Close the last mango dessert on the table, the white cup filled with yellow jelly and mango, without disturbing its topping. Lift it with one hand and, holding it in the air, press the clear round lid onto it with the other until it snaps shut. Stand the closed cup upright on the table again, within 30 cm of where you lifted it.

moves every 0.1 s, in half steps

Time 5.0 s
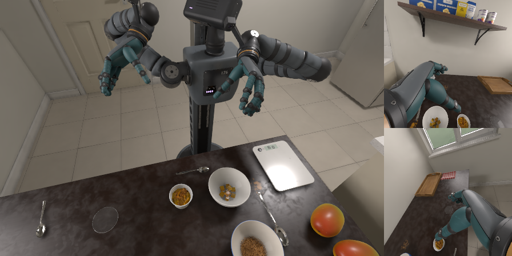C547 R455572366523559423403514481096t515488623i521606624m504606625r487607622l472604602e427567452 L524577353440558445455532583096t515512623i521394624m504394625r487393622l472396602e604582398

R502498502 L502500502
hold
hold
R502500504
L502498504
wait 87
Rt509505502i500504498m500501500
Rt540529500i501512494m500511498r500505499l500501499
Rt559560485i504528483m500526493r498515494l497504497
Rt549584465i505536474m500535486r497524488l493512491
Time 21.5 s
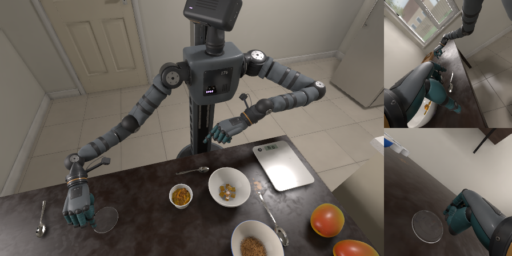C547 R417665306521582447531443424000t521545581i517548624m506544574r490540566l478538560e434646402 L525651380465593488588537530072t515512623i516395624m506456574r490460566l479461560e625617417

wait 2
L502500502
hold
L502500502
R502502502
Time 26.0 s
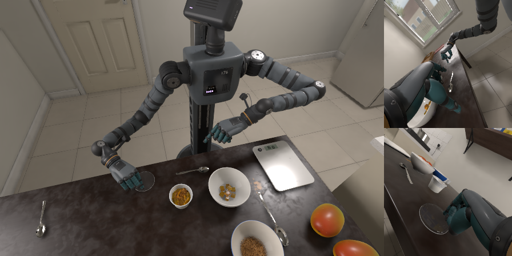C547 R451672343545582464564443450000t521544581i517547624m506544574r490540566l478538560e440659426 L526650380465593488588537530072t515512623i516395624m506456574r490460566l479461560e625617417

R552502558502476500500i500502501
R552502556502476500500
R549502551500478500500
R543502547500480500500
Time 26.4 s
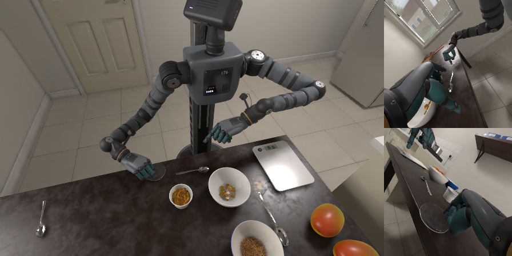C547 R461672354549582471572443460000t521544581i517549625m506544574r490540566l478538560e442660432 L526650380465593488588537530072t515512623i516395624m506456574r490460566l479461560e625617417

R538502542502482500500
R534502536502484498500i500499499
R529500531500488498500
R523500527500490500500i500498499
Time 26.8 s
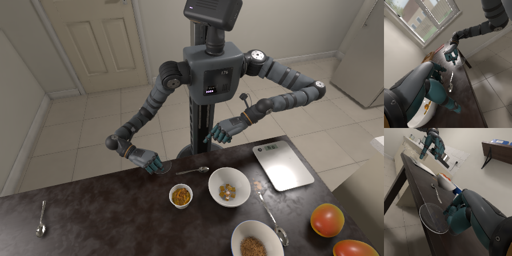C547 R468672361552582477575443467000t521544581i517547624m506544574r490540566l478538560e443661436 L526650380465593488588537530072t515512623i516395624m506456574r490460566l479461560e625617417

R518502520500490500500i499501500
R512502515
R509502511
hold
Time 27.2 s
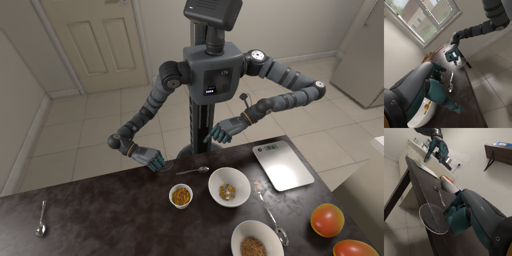C547 R470672363553582478576443470000t521544581i517546624m506544574r490540566l478538560e444661437 L526650380465593488588537530072t515512623i516395624m506456574r490460566l479461560e625617417

hold
Ri499503501
R504502502
R512502505i499503501
R519502506i499502500
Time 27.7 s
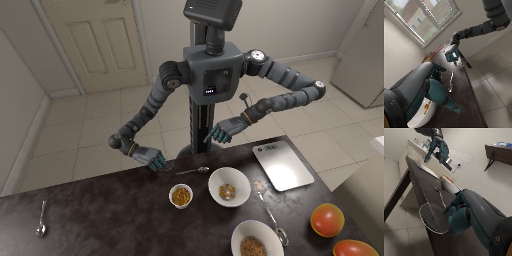C547 R471672364553582479576443470000t521544581i517549625m506544574r490540566l478538560e444661438 L526650380465593488588537530072t515512623i516395624m506456574r490460566l479461560e625617417

R529502509
R537500510
R545502513i499503501
R549502513500498500500i499504501
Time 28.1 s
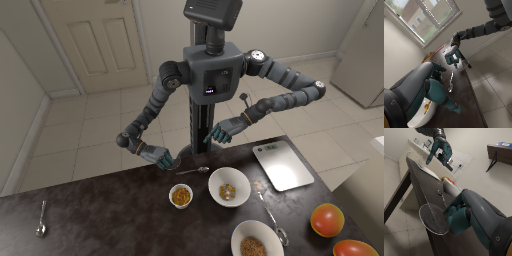C547 R479672366553582479576443470000t521544581i517548624m506544574r490540566l478538560e447663440 L526650380465593488588537530072t515512623i516395624m506456574r490460566l479461560e625617417

R549502513
R549502513
R541502512
R535502512i499504501
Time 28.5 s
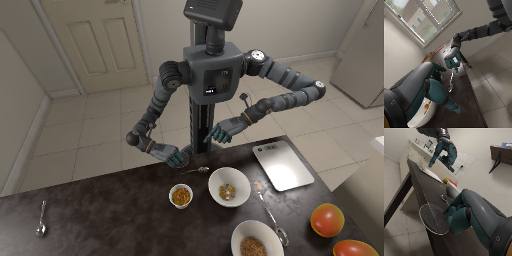C547 R488672368553582479577443471000t521544581i517547624m506544574r490540566l478538560e451664443 L526650380465593488588537530072t515512623i516395624m506456574r490460566l479461560e625617417

R527502509i499505501
R519502506
Ri499505501
R506502503i499506501
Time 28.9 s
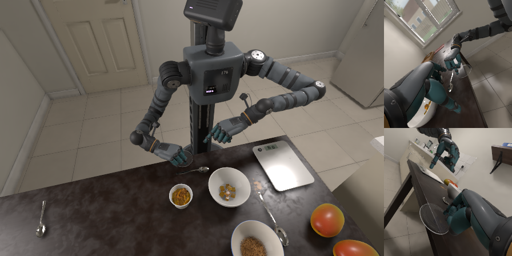C547 R491672368553582479577443471000t521544581i517548624m506544574r490540566l478538560e453665444 L526650380465593488588537530072t515512623i516395624m506456574r490460566l479461560e625617417

hold
Ri499506501
R502500502i499506501
R502496502
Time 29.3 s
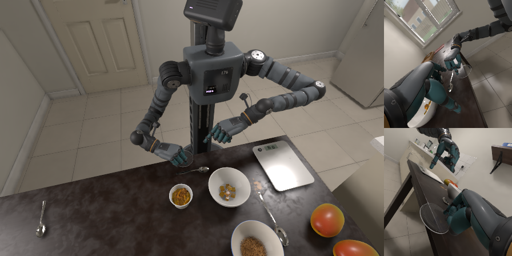C547 R491672369553582479577443470000t521544581i517549625m506544574r490540566l478538560e453665444 L526650380465593488588537530072t515512623i516395624m506456574r490460566l479461560e625617417

R502488502i499506501
R498474498502500500500
R493462493502502498500i500499500
R486458484509508491500
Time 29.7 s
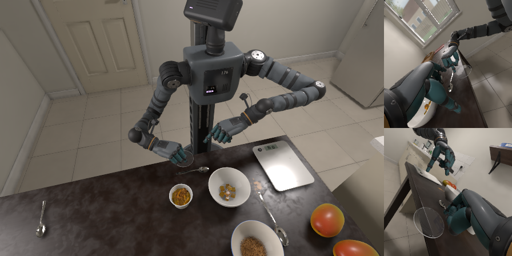C547 R490666367554582480575443468000t521544581i517549625m506544574r490540566l478538560e451664442 L526650380465593488588537530072t515512623i516395624m506456574r490460566l479461560e625617417

R478458476516514486500i500498499
R473468471520516482500
R471480471522518480500
R471486471524518480500i500499500 L492502503500500498500
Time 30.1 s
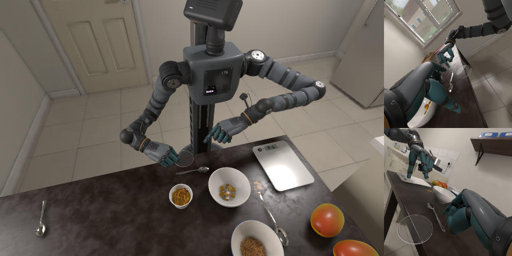C547 R485660361563576486562440450000t521544581i517548624m506544574r490540566l478538560e448664437 L526650380465593488588537530072t515512623i516395624m506456574r490460566l479461560e625617417

R471486471524518480500i500498500 L482502502500500496500
R471488469522520478500i500499500 L474504501501502494500
R471488469522520478500i500501500 L468506503503502492500
R471488471524518480500 L462506502503502490500
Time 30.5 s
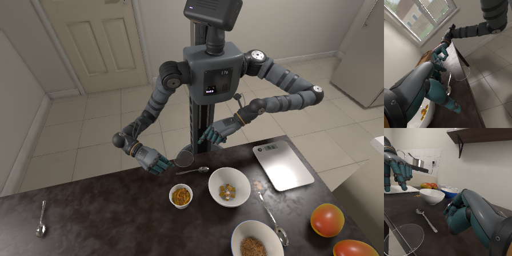C547 R478657354573568490544442431000t521544581i517547624m506544574r490540566l478538560e446663433 L519652380470595490590532529072t515512623i516395624m506456574r490460566l479461560e621618410

R471488473524520480500 L456508501503502488500
R471488471522520480500 L447510502503504486500
R473490471522518480500i500502501 L441510504503504486500
R477490471524518480500 L437512503504504484500
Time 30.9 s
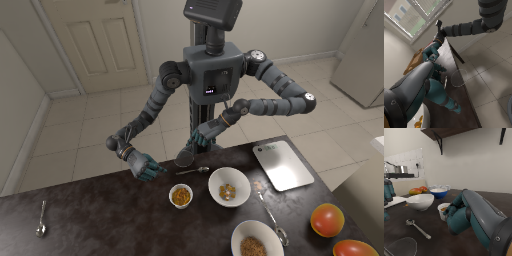C547 R472654347581557490524451416000t521544581i518546624m506544574r490540566l478538560e444662429 L507654380480598494594521528072t515512623i516395624m506456574r490460566l479461560e608618398

R479492474524520480500 L438516501504504484500
R483494472522520480500 L441520502504502484500
R487496472522520480500 L447522502503502486500
R491498475522518482500 L456522501503504488500
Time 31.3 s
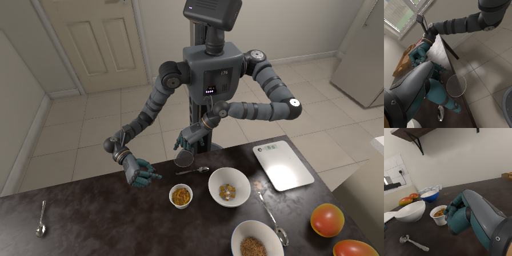C547 R468653340588546487504465406000t521544581i518548625m506544574r490540566l478538560e444662428 L495659380492600498596509526072t515512623i516395624m506456574r490460566l479461560e591617389

R497500476520516482500 L464524502503504490500
R502502478518514484500 L472524501501502490500
R504506484515512488500 L480520500501500492500
R505506490511510491500 L486516501500500496500
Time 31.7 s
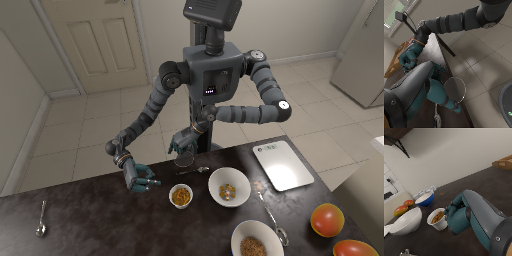C547 R468654335591538484492478403000t521544581i518548625m506544574r490540566l478538560e444662426 L489664380499600500597501524072t515512623i516395624m506456574r490460566l479461560e581617386

R507504493507506495500 L490514503500502496500e480496496
hold
R502498500500502500500 L498500502500500500500
hold
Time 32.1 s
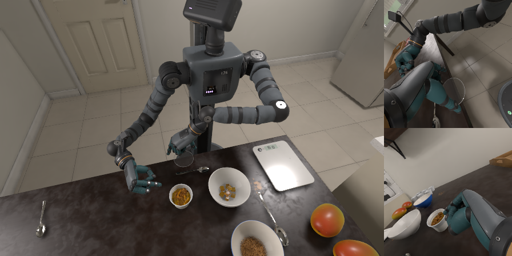C547 R469654334591537482489480403000t521544581i518548625m506544574r490540566l478538560e445662426 L488666380500600500597500524072t515512623i516395624m506456574r490460566l479461560e578616386

hold
L502500502
hold
R502500502
R502502502
hold
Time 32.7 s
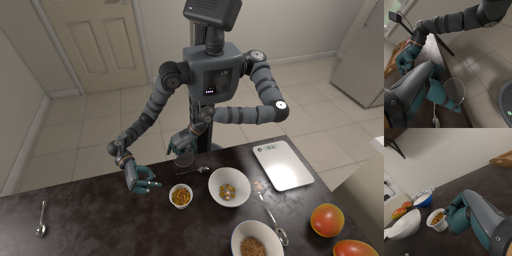C547 R469654334591537482489480403000t521544581i518548625m506544574r490540566l478538560e445663427 L488666380500600500597500524072t515512623i516395624m506456574r490460566l479461560e578617386

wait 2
Rt500506504i501503501m500498501r499500503l500501503
Rm500501504r499500504l501501503
Rt501506504i501503501l499500503
Rt500498507i501503501m499501504r499501504l499500503
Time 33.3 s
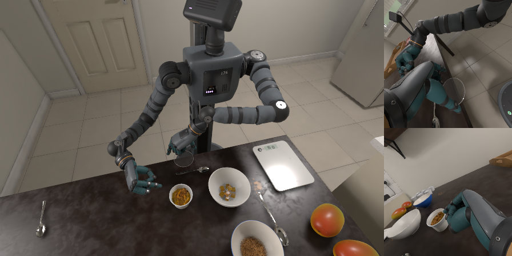C547 R469654334591537482489480403000t521548584i519553626m506544577r490540570l478539563e445663427 L488666380500600500597500524072t515512623i516395624m506456574r490460566l479461560e578617386

Rt501493509i501503501m499501504r499501504l499500503
Rt502497507i501503501m499502504r499501504l499501504
Rt502498507i501503501m500502504r499501504l499501504
Rt501499506i501503501m500502504r499501504l499501504
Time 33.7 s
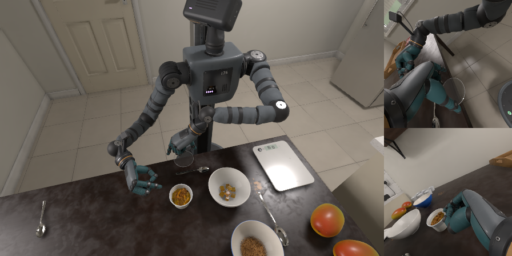C547 R469654334591537482489480403000t523544593i520557627m505546582r488541574l476539567e445663427 L488666380500600500597500524072t515512623i516395624m506456574r490460566l479461560e578617386

Rt500498506i501503501m500502504r500501504l499501504
Rt499496506i500503501m500502504r500502504l499501504
Rt499496506i500503501m500502504r500502504l499501504
Rt499496506i500503501m500503504r500502504l500502504
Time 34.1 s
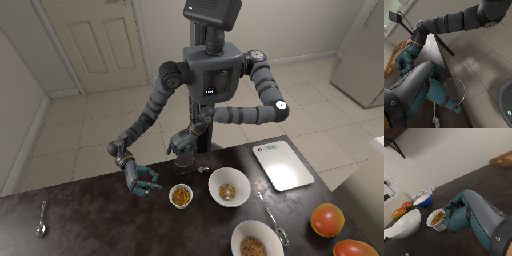C547 R469654334591537482489480403000t522541601i520560628m505548587r488543579l475541572e445663427 L488666380500600500597500524072t515512623i516395624m506456574r490460566l479461560e578617386

Rt500497505i500504500m500502503r500502503l500502503
Rt499495508i500509501m500503506r500501503
Rt498483516i501523501m500510518r501504512l501501506
Rt496466519i501537498m499529530r501515529l502510522
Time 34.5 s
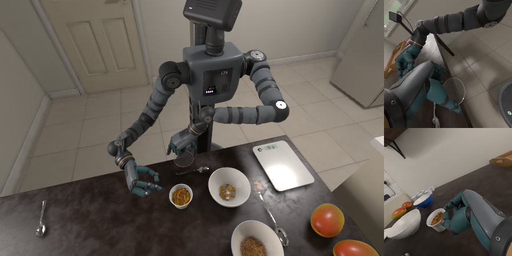C547 R469654334591537482489480403011t521534611i520568629m505552596r488545586l476542576e445663427 L488666380500600500597500524072t515512623i516395624m506456574r490460566l479461560e578617386

Rt496457513i501537496m499543529r501540537l501530532
Ri500525495m499541517r500556527l496554523
Rt496481498m500529505r498541511l495547507
Rm500515500r498525499l496529496
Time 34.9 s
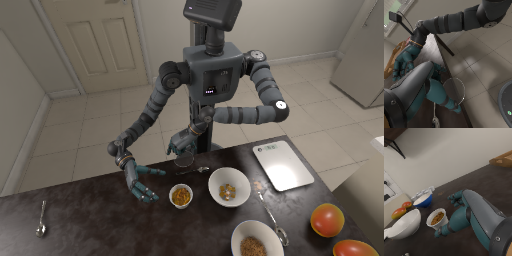C547 R469654334591537482489480403095t517492624i521604625m504599626r489597624l474591608e445663427 L488666380500600500597500524072t515512623i516395624m506456574r490460566l479461560e578617386

Rl498512495
Ri501504499r499506499l499501500
Rl499504498
Ri502503499
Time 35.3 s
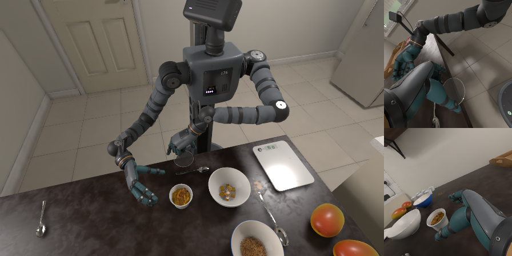C547 R469654334591537482489480403096t515488623i522607624m504606625r487607622l472602604e445663427 L488666380500600500597500524072t515512623i516395624m506456574r490460566l479461560e578617386

Ri502503499
Ri502503499
Ri501503499
Ri500503499
Ri500503498
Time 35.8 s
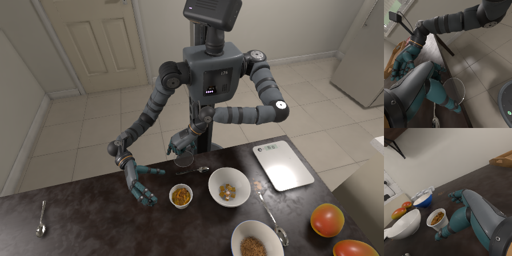C547 R469654334591537482489480403096t515488623i524611622m504606625r487607622l472604602e445663427 L488666380500600500597500524072t515512623i516395624m506456574r490460566l479461560e578617386

Ri500503498
Ri500503498
Ri500505497
Ri501506497
